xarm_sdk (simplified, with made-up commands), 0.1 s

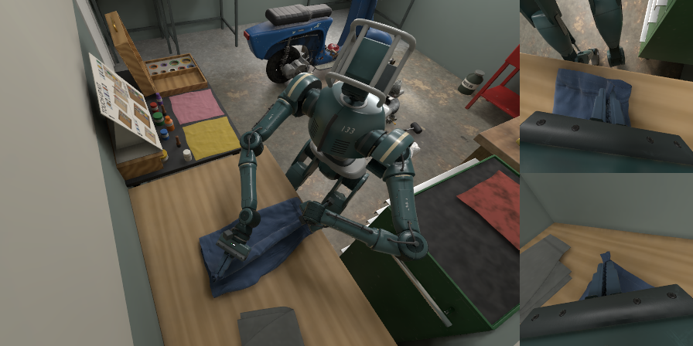R 722 76 902, 85 25 -47, 28 -96 1, 3. L 319 141 867, -35 -14 -93, 31 92 -26, 4. Base. Camera 836 310 1818, -44 -40 -80, -73 68 7
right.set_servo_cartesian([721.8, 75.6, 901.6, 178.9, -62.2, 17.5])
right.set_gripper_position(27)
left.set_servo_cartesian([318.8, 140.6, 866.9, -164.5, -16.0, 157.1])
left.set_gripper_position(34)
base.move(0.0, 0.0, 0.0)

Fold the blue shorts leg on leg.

right.set_servo_cartesian([725.2, 87.7, 883.0, 178.5, -63.8, 20.1])
right.set_gripper_position(36)
left.set_servo_cartesian([320.9, 148.0, 855.1, -164.3, -17.1, 156.8])
left.set_gripper_position(0)
